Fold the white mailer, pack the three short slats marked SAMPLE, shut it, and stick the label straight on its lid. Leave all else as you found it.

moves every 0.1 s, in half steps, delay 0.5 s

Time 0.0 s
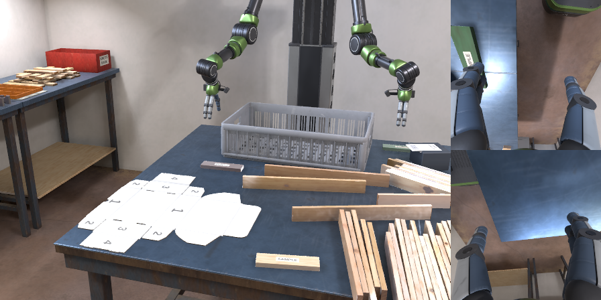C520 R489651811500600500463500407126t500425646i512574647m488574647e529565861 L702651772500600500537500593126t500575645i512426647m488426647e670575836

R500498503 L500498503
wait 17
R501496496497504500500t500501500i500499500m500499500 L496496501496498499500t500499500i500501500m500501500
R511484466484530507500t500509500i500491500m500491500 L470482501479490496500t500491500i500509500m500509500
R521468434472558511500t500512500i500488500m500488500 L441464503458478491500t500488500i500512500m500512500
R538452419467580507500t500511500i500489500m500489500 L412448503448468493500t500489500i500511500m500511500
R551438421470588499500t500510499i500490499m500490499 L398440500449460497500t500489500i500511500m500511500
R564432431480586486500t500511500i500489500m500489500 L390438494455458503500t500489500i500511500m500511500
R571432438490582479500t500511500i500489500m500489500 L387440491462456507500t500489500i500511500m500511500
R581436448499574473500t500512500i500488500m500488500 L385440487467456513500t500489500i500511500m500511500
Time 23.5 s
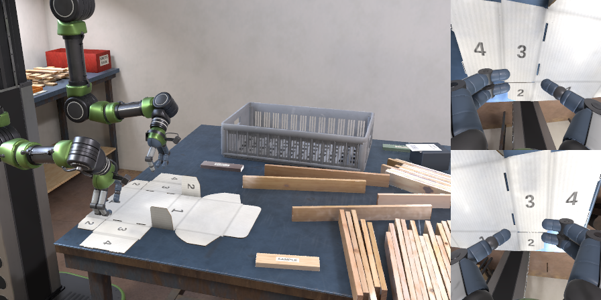C520 R411660575505599514468515406045t500469630i512531631m488530631e330613593 L437660651496599485469485406045t500531630i512469631m488469631e364614699

hold
R500500500
hold
R500500500 L499500501
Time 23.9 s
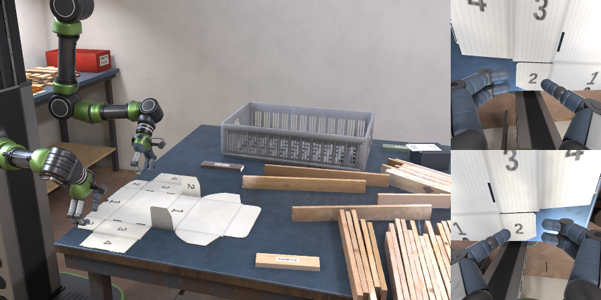C520 R395668576505599514468515406045t500469630i512531631m488530631e317614601 L423668660496599486468486406045t500531630i512469631m488469631e349612702

R500510503 L497510500
R500520503 L497520497
R500526506 L499526496
R500526506 L499526493
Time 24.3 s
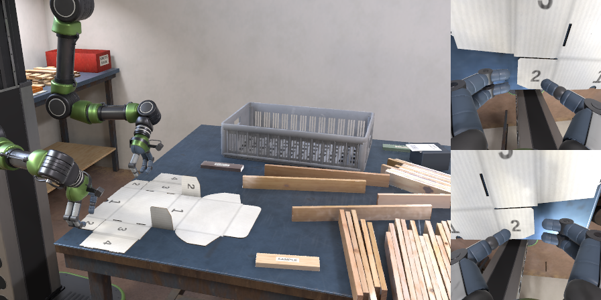C520 R394669576505599513468514406045t500469630i512531631m488530631e315613602 L422669660495599487468486406045t500531630i512469631m488469631e346611702

R501522510 L497522492
R503516511 L496516490
R503508511 L494508489
R501504513 L494504489
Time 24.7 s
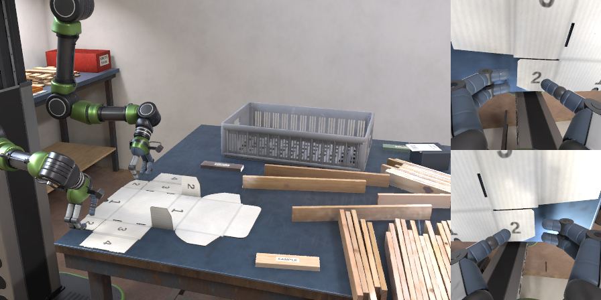C520 R394671576505599513468514406045t500469630i512531631m488530631e315613602 L422671660495599487468486406045t500531630i512469631m488469631e346612702

R501502513i500499500 L493500490
R501500513 L494500492i500501500
R501492510 L496494493
R501484507 L497484494m500501500
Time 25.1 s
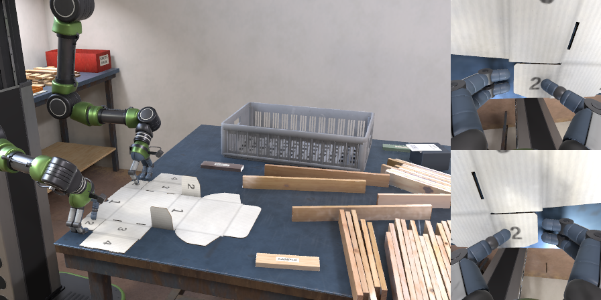C520 R394675578505599513468514406045t500469630i512531631m488530631e315613602 L422675658495599487468486406045t500531630i512469631m488469631e347612703

R501472507 L496472493
R501460510 L496460490m500503500
R503450520i500497499m500497499 L492448483
R507444530i500496499m500496499 L490442473i500504499
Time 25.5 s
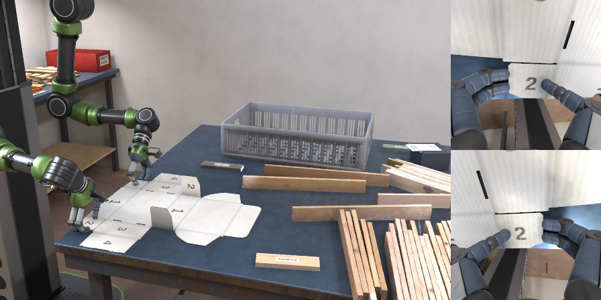C520 R395675580505599513468514406046t500469630i512531631m488531631e314613602 L421675657496599487468486406046t500531630i512468631m488468630e347612703

R513444544i500495498m500495499 L484442459i500505499m500505499
R515450558i500494498m500494499 L480450443i500506499m500506499
R521470569507500499500i500493498m500493499 L476470434494500503500i500507499m500507499
R523494574516500496500i500493499m500493500 L475494426486500506500i500507499m500507499
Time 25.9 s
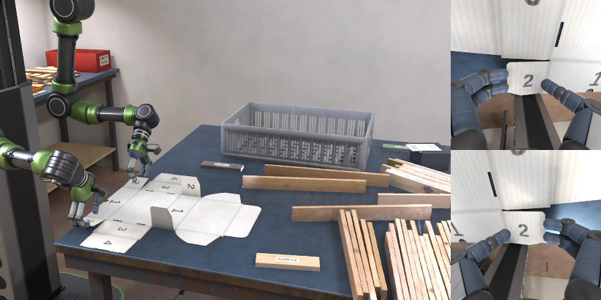C520 R395670581505599513468514406048t500469630i512533632m488534631e314613602 L421670656496599487468486406047t500531630i512467631m488467631e346611704

R523516574528500492500i500494500m500494501 L473516428473500510500i500506500
R520532568537498489500i500498503 L476534434463500514500i500502503m500502503
R515544555544498487500i500503505m500503506 L480544446458500517500i500496505m500496505
R514540542545500486500i500506504m500506505 L486542458453500516500i500494504m500493504
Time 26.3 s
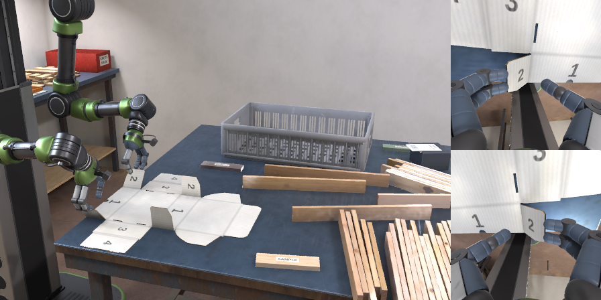C520 R398659589505599512468513406046t500469630i512532629m488532629e312613602 L418659647496599487468487406046t500531630i512468630m488468629e348611707

R510530530541502484500i500505502m500505503 L490530470458500514500i500495502m500495501
R506528520537502486500m500505502 L490528482463500511500i500495502
R501524513527500490500i500502500m500504501 L494524489473500507500
R500520508518500493500m500503500 L496520493482498504500i500496501
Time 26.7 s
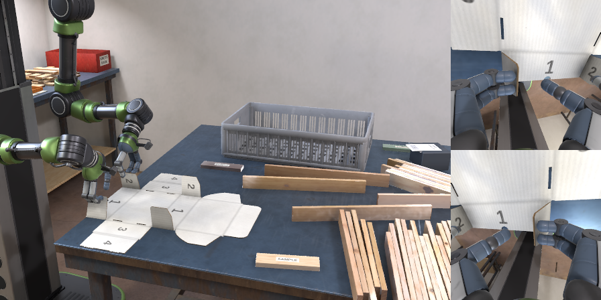C520 R402662601509596527469529409039t500469630i512525629m488525629e311613601 L414662636490596473469472409039t500531630i512476629m488476629e349612707

R500512506 L499512496
R500504503501500499500 L499504499
R499488499492500503500m500502500 L500488503508500497500
R497474494482500507500m500502500 L501474507518502496500i500499500
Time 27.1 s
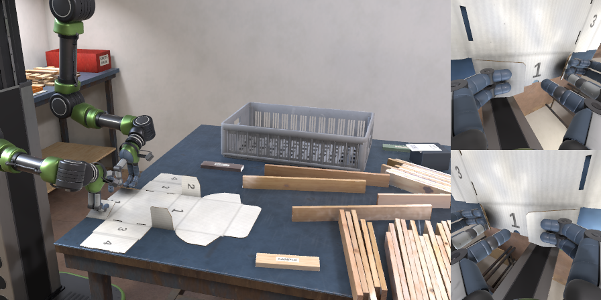C520 R404667606517585550472552419044t500469630i512530631m488529632e313613601 L412667630483585451472448419044t500531630i512471631m488470631e349612706

R493458484470500510500m500501499 L504458516530502490500
R490450473463500511500 L507450530537500489500
R483446458459500513500 L513444547541500484500i500500499
R480444441459500513500m500499500 L521444561540500486500i500501499
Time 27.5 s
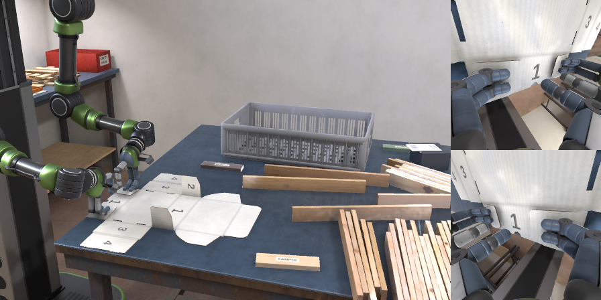C520 R404669607518582554473557422045t500469630i512530631m488531632e314613601 L412669630482582446474443422045t500531630i512469632m488470631e349612705

R490448419466500511500 L542450571534500489500
R506458398476500510500 L565460576525500492500
R520480381484500507500m500499500 L586480581517500494500i500501500
R528502373489500506500 L600502584511500497500
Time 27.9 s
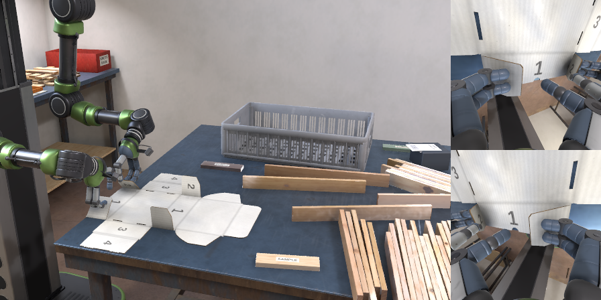C520 R403662603513592538470540413045t500469630i512530631m488532631e312613601 L413662633487592462470460413045t500531630i512468632m488470631e348612707

R533522369492500503500 L606522586510500499500
R533536369493500501500 L607536585
R531546376493500501500 L602546579508500497500
R528552390492500503500 L592554572508500497500
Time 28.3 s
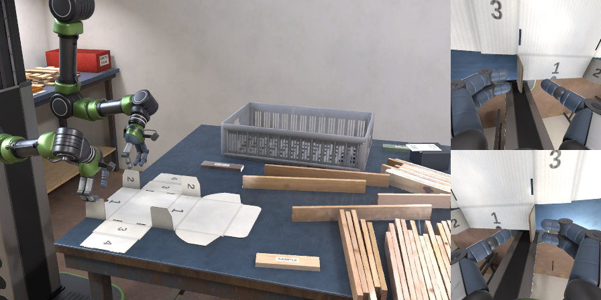C520 R402654588507598519468521407045t500469630i512530631m488531631e315613600 L422654646494598480468479407045t500531630i512469631m488470631e350612705

R526562412487500504500 L575564558511500494500
R520564435484500504500 L558566541513500493500
R511548463 L534548523510500496500
R504522484
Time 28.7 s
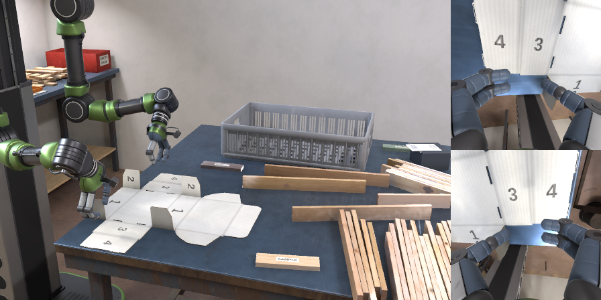C520 R408658564505599515468516407045t500469630i512530631m488531631e329614592 L441658661495599485468484406044t500531630i512470631m488470631e362614699

hold
L496500501501500499500
hold
hold
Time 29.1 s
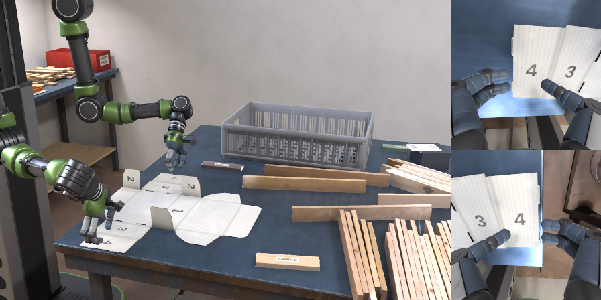C520 R412669549502600509468509406045t500469630i512530631m488531631e338612583 L454669671497600492468491406044t500531630i512470631m488470631e374614698

hold
hold
R500514506497500500500 L499514496501500499500
R503528511496500501500 L497528492504500499500
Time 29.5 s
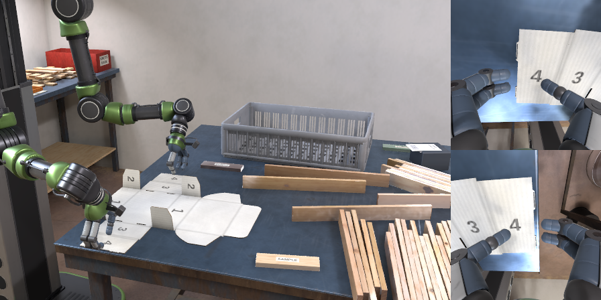C520 R412671547502600507468507406045t500469630i512530631m488531631e339611582 L455671672497600493468493406044t500531630i512470631m488470631e376613697

R504532513 L496530490
R503522511 L494522492
R503510508 L494510492499500499500
R501502510501500499500 L494504492497500500500
R501502510 L494502492
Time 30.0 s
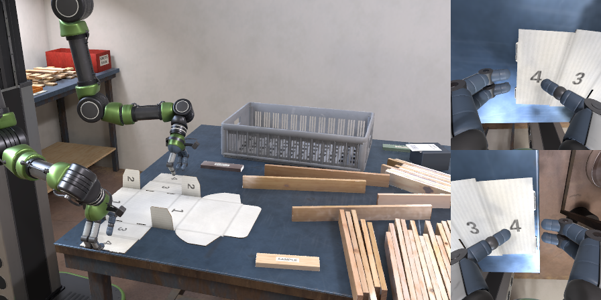C520 R413672548502600506468507406045t500469630i512530631m488531631e339611583 L455672671498600494468494405044t500531630i512470631m488470631e375613697

R501500510504500499500 L496500490496500501500t500502501
R500492508506500497500t500498501 L496492493494500503500t500503501
R500482508508500497500 L497484494492500503500
R500468508513500496500 L497468494487500504500t500501500
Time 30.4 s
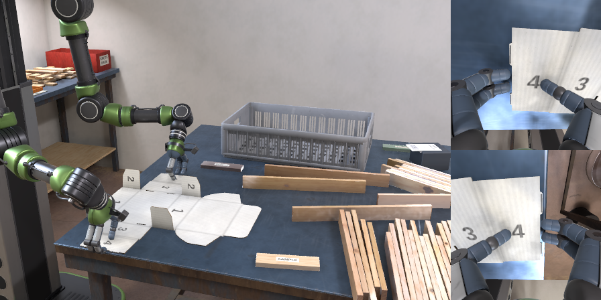C520 R414676550502600505468506406044t500470629i512530631m488531631e340611583 L454676669498600495468495405043t500530629i512470631m488470631e375613697

R501456510517500494500i500498499m500497499 L494456492483500506500
R503446517520500494500i500496499 L493444484480500506500t500499500i500504499m500504499
R506444525517498494500t500500499i500495498m500495498 L489442477482500507500
R510446535i500493498m500493498 L486446466i500507498m500507498
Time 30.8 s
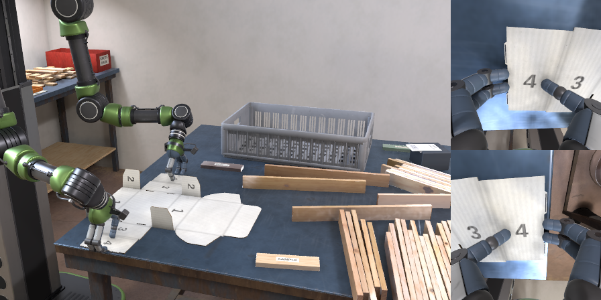C520 R414675551503600508468509406047t500468630i512533631m488533631e339611583 L454675668497600492468491406048t500532630i512467631m488467631e375613697

R513454544503500500500m500492498 L483454458497500500500i500508498m500508498
R516464552494500503500i500492498m500492498 L480464449506500497500
R517476557487500504500i500492499m500492499 L479476445513500496500i500509499m500509499
R517496557m500493500 L477496443
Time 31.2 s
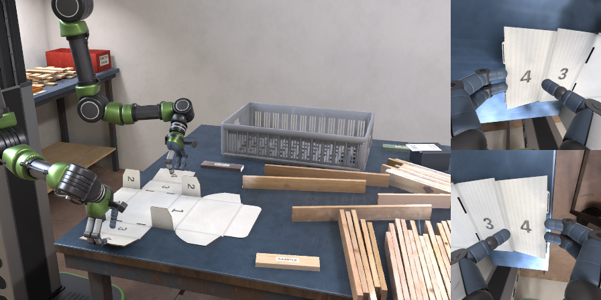C520 R415666553506598518468519407050t500468630i512535631m488535631e340611582 L453666666494598482469481407050t500532630i512465632m488465632e376613697

R515510555i500495501m500495501 L479512445506502500500
R516518550 L480518452
R511516540i500501503m500501503 L484518462499500501500i500498503m500498503
R503510514i500505504m500504505 L494510489i500495505m500495505
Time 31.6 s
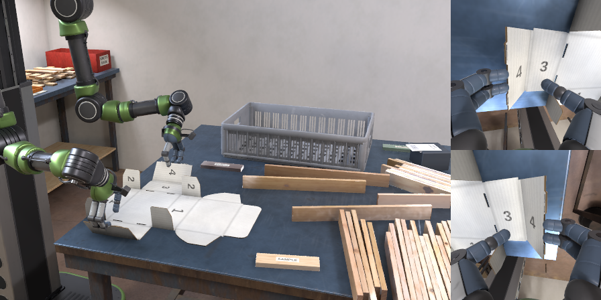C520 R417659559506598516468517407046t500468629i512531629m488531629e339612584 L451659660495598483469482407046t500532630i512469629m488469629e374613697

R493498484i500508505m500508506 L504498518i500492506m500492506
R484484459i500510506m500510506 L513484544i500490506m500490506
R480476446i500511505m500511506 L515476555i500489505m500489505
R484480459i500509504m500509504 L511480542i500491504m500491504
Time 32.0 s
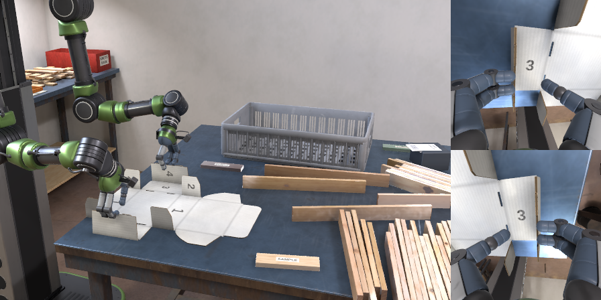C520 R420659569505599512468513406037t500468629i512522626m488522626e338612588 L448659650496599488468487406036t500532630i512478626m488478626e373613696

R490486479500500500500i500503500m500503500 Li500497500m500497500
Ri500499498m500499498 Li500501498m500501498
hold
Ri500498499
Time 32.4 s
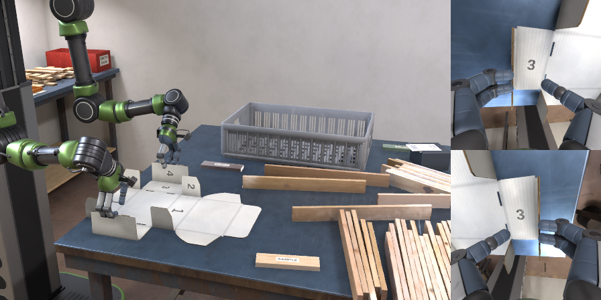C520 R418657564505599513468514406045t500468629i512530632m488530632e338612587 L449657655496599487468486406044t500532630i512470632m488470632e374614696

Rm500499499
Li500501500m500501500
R497502514496500487500t500505501i500495500m500495500 L504500493501500504500t500495500i500505500m500505500
R493508538489500463500t500505500i500495500m500495500 L511498480506500511500
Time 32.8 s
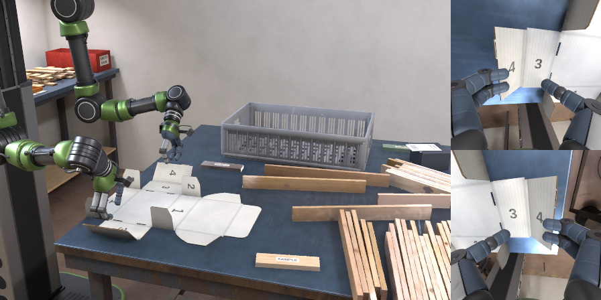C520 R417655561505599513468514406047t500468629i512532631m488532632e338612586 L450655658496599487468486406046t500532630i512468632m488468632e374614697

R486514562482502442500t500505500i500495500m500495500 L523498466508500517500t500495500i500505500m500505500
R482512575476502431500t500505500i500495500m500495500 L533500453510502521500t500495500i500505500m500505500
R477508576472502429500t500502499i500499499m500499499 L541502445513502524500t500498499i500501499m500501499
R472504576469502429500t500507497i500495498m500495498 L550502436514502525500t500493497i500505498m500505498
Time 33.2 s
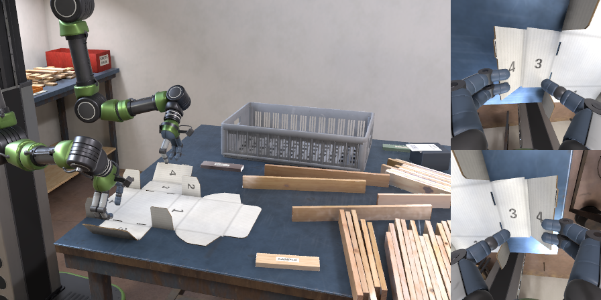C520 R417655561505599513468514406046t500468629i512531631m488531631e338612586 L450655658495599487468486406045t500531630i512469631m488469631e374614697

R459500575468504431500t500502499i500498499m500498499 L555502428517502525500t500498499i500502500m500501500
R443494573468506431500t500506498i500495499m500495499 L559504421518504527500t500494498i500505499m500505499
R429488562469508438500t500499501i500500501m500500501 L557502421520504525500t500500501i500500501m500500501
R419486547475510449500t500504499i500497500m500497500 L552502428521504524500t500502502i500500501m500500501
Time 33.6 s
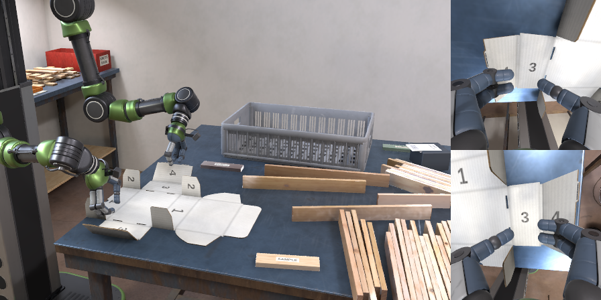C520 R416657573543590499473512405033t500475629i512524631m488524631e314613602 L455655650483598493469488406032t500525630i512476631m488476631e388611692

R417484535479512456500t500498502i500501501m500501501 L548502435520502523500t500503502m500499501
R431486524484510467500t500498502 L535502451516502518500
R458494514490506482500 L517500472
hold
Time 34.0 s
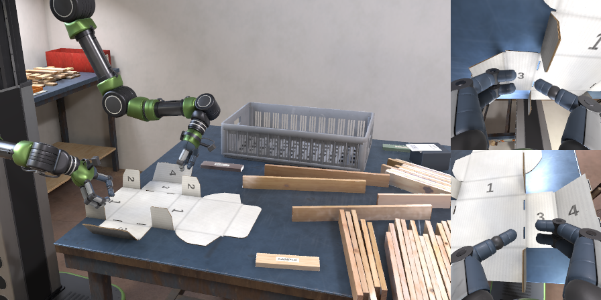C520 R410656585572568484474505404025t500479627i512521629m488521629e292607612 L464656639468595503469493405025t500520628i512479630m488478630e404605685

hold
R499498501 L499500501
hold
hold
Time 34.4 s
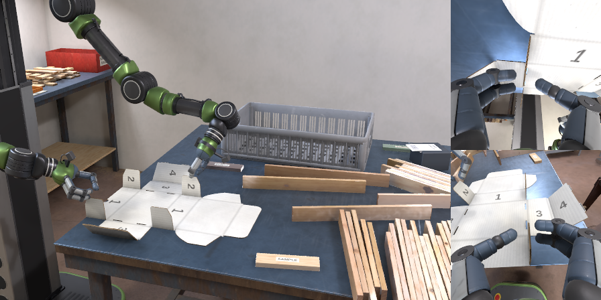C520 R397653591584546472468501405026t500478629i512521630m488521630e270595615 L472656628455588515468500405028t500523630i512478631m488478631e424589672

hold
L499498501
hold
L497496503
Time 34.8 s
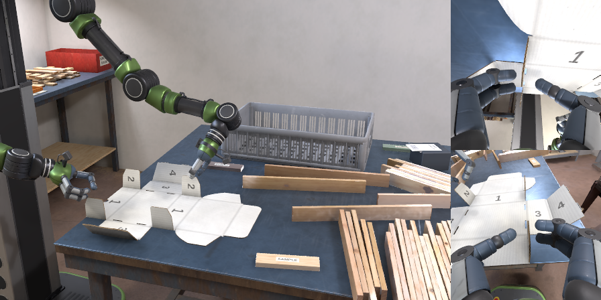C520 R396653591585544471468500405027t500477630i512521630m488522630e267594614 L472656627455588515468500405028t500523630i512478631m488478631e427587671

hold
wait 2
R504516499t500504500i500496501m500496501 L490512504t500496500i500504500m500504500
R508532497t500505500 L483528506t500495500i500505500m500505500
R511544494t500505500i500495500m500495500 L477538508t500495500i500505500m500505500
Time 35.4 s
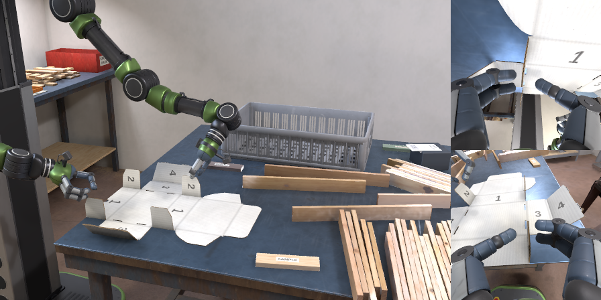C520 R396653591585544471468500405027t500477630i512521630m488522630e268594614 L472656627455588515468500405028t500523630i512478631m488478631e427587671

R511544494t500505500i500495500m500495500 L476540510t500495500i500505500m500505500
R513546496t500505500i500494500m500495500 L477540508t500495500i500505500m500505500
R511542497t500505500i500495500m500495500 L479538510t500495500i500505500m500505500
R508530497t500505500i500495500m500495500 L484526507t500495500i500505500m500505500
Rt500505500i500494500m500495500 Lt500495500i500505500m500505500
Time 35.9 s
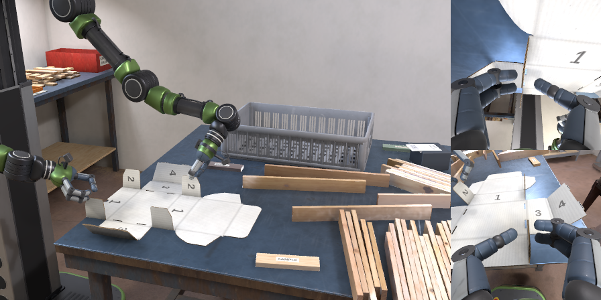C520 R397655590585544471468500405022t500480630i512519631m488519631e269595614 L471658628455588515468500405022t500520630i512481631m488480631e426588671

Rt500505500i500495500m500495500 Lt500495500i500505500m500505500
R499500501500500503500t500505500i500494500m500495500 L497498500500500497500t500495500i500505500m500505500
R507494501506498520500t500501500i500499500m500495500 L492496500494500483500t500495500i500505500m500505500
R517488500513498538500t500503498i500497498m500498499 L486494500490500467500t500497498i500502499m500502499
